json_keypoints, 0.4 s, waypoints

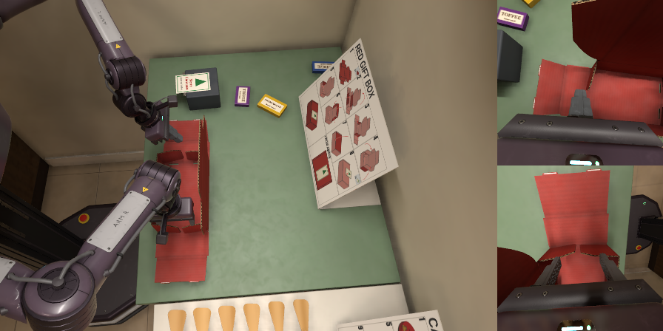R 452 -81 81, -1 0 -100, -100 3 1, 72. L 460 173 106, 43 -2 -90, -1 -100 2, 0. Base. Camera 625 -417 1055, 4 45 -89, 100 -9 0
{"right": {"points": [453.7, -81.1, 200.7, 498.4, -81.8, 80.2, 406.5, -79.2, 81.2]}, "left": {"points": [408.4, 175.8, 214.4, 459.9, 163.4, 106.2, 460.1, 183.4, 105.9]}, "base": [0.0, 0.0, 0.000]}

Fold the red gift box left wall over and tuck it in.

{"right": {"points": [457.3, -83.0, 183.9, 500.7, -84.6, 63.1, 409.5, -79.6, 64.8]}, "left": {"points": [474.8, 287.9, 218.0, 483.2, 268.5, 99.4, 484.3, 288.5, 97.9]}, "base": [0.1, 0.1, 0.000]}
